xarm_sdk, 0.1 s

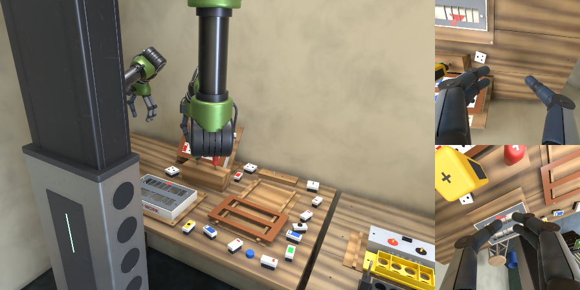R 344 13 219, -10 -4 -99, -34 -94 7, 16, tips 0 -17 146, 12 16 146, -12 16 147. L 374 269 251, 0 0 -100, 0 100 0, 60, tips 0 39 146, 12 -38 147, -12 -38 147. Base. Camera -527 -574 676, 80 44 -41, 49 -87 3
right.set_servo_cartesian([344.0, 13.5, 219.3, 176.0, 4.8, -20.3])
right.set_gripper_position(105)
right.move_thumb(0.0, -17.0, 145.7)
right.move_index(11.5, 15.6, 146.3)
right.move_middle(-11.5, 15.9, 146.5)
left.set_servo_cartesian([373.8, 268.6, 250.7, 179.9, 0.0, -179.8])
left.set_gripper_position(401)
left.move_thumb(0.0, 38.9, 145.7)
left.move_index(11.5, -37.7, 146.8)
left.move_middle(-11.5, -37.7, 146.8)
base.move(0.0, 0.0, 0.0)

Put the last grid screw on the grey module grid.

right.set_servo_cartesian([404.5, -40.8, 244.0, 175.6, 3.6, -27.6])
right.move_index(11.5, 15.7, 146.2)
right.move_middle(-11.5, 15.8, 146.5)
left.set_servo_cartesian([373.9, 268.6, 250.7, 179.8, -0.1, -179.8])
left.set_gripper_position(405)
left.move_thumb(0.0, 38.9, 146.1)
left.move_index(11.5, -38.1, 146.9)
left.move_middle(-11.5, -38.1, 146.9)
base.move(0.2, 0.0, 0.0)
